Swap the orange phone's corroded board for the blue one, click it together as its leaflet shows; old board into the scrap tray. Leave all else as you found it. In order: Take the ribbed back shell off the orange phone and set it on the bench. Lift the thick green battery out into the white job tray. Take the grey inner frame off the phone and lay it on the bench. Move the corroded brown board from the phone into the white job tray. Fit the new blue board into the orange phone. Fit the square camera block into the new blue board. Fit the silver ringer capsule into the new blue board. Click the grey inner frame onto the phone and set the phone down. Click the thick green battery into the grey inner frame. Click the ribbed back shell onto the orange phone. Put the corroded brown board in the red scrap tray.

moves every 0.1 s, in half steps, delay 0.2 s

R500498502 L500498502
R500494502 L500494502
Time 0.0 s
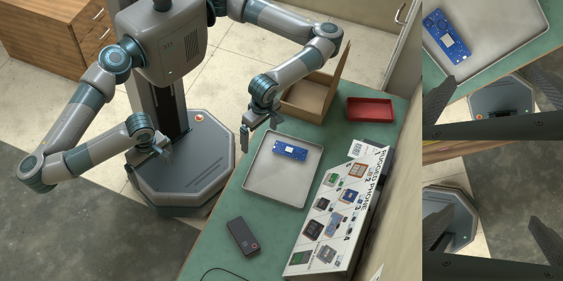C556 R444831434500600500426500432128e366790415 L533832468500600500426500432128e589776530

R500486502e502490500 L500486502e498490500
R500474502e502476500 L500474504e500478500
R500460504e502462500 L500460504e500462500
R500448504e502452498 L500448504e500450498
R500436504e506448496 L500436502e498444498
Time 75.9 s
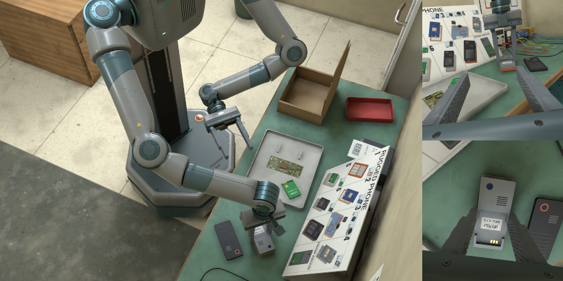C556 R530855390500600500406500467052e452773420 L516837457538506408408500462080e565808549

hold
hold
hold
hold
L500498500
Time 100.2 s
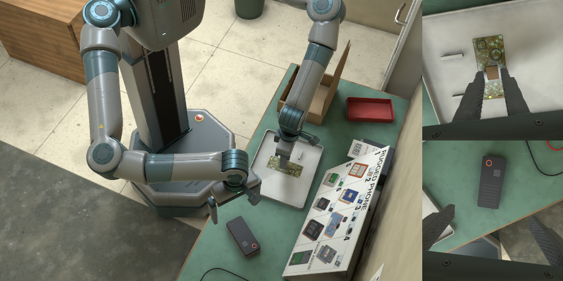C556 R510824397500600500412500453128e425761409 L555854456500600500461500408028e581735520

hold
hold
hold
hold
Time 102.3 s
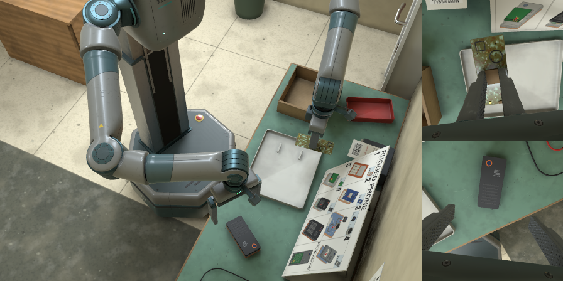C556 R510824397500600500412500453128e425761409 L579823458499600500466499406021e591720535

L611442537500492500500e519482539
L615466547500492498500
L614492559500490498500
L608520567500490498500
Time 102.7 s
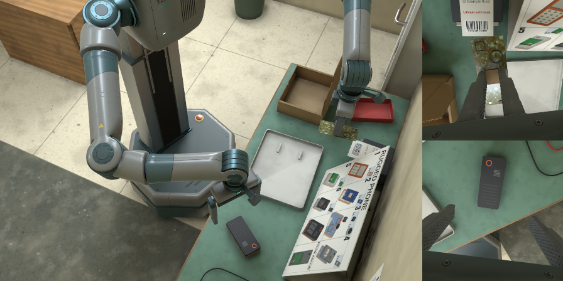C556 R510824397500600500412500453128e425761409 L598811463499600500470500404021e595715543

L600542573500492500500
L594558575500492500500e523544543
L588566576500492500500e519544539
L584570578500492498500
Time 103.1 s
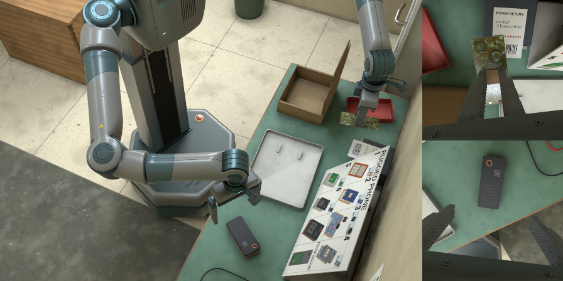C556 R510824397500600500412500453128e425761409 L616814474499600500476500403021e600718552

L580570580500492498500
L574568584500490498500
L568568592500490498500
L557566600500488498500e517540552
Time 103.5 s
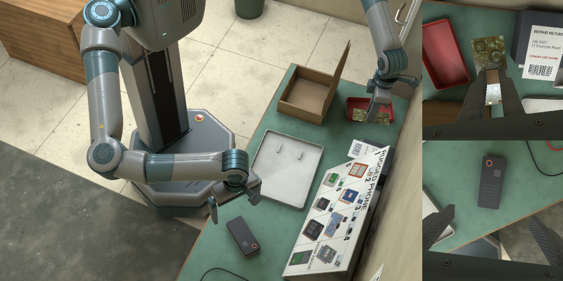C556 R510824397500600500412500453128e425761409 L631827487499600500480500402021e604725561

L545562607500488500500e514528560
L531550605500486500500e512524562
L516538594500488500500e510518562
Re506500502 L504522568500490498500e507520550
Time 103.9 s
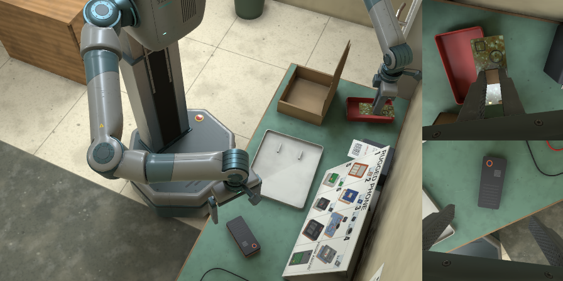C556 R510824397500600500412500453128e425761409 L641838504500600500487500401021e607732571

L499510538
hold
hold
hold
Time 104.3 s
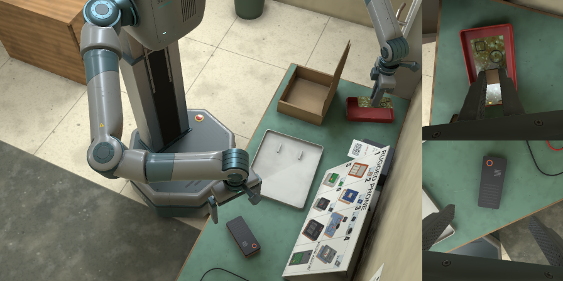C556 R510823397500600500412500453128e425761409 L642843515500600500492500400021e608734582

hold
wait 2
L496494502
hold
hold
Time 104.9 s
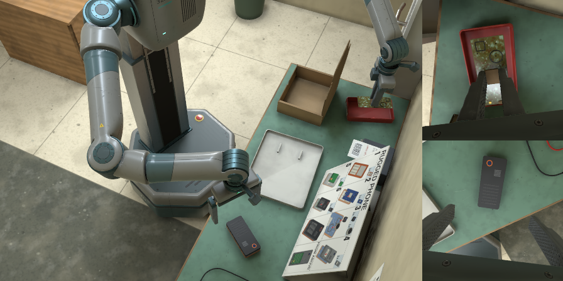C556 R510824397500600500412500453128e426761409 L642843515500600500492500400021e608734582

hold
L496528500500500502500
L496556500
L496576500
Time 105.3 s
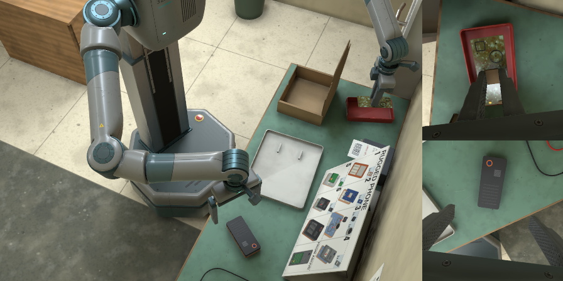C556 R510824397500600500412500453128e426761409 L642842515500600500492500400021e608734582

L498572500
L498554502
L498538502
hold
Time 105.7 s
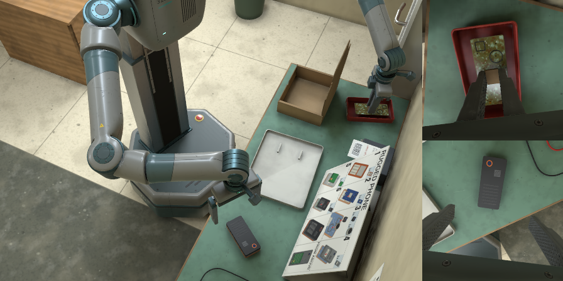C556 R510824397500600500412500453128e426761409 L642855515499600500493500400021e608741579

L496508502
hold
hold
L498502500500500500510
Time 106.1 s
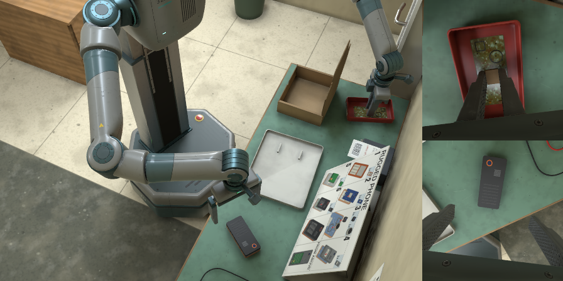C556 R510823397500600500412500453128e426761409 L642858515499600500492500400021e607745578

L498502500500500500507
L498502502
hold
L498488502e500492490
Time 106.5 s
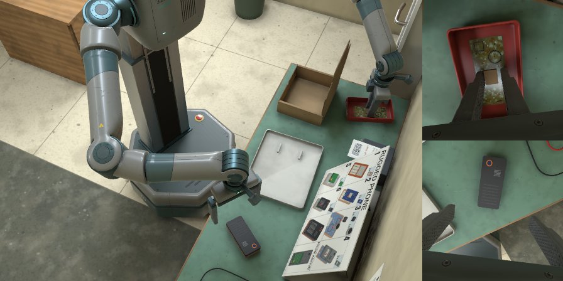C556 R510824397500600500412500453128e426761409 L642858514499600500492500400028e607745578

L498466502
L498440502
L498422502
L496410502
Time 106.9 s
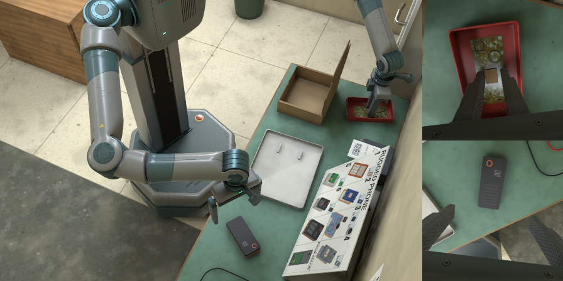C556 R510824397500600500412500453128e426761409 L642855514499600500492500400028e607743578

Re506500500 L498398502e504446516
L498390500500500500540e502440516
L498386502502500500540e500438514
L496396502502500500540
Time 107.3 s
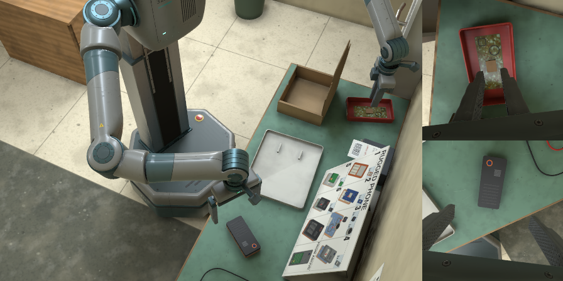C556 R510824397500600500412500453128e426761409 L642840515500600500492500400028e608735583

L496412500500500500540
L498440502500500502540
L498468502500500502522
L498488502
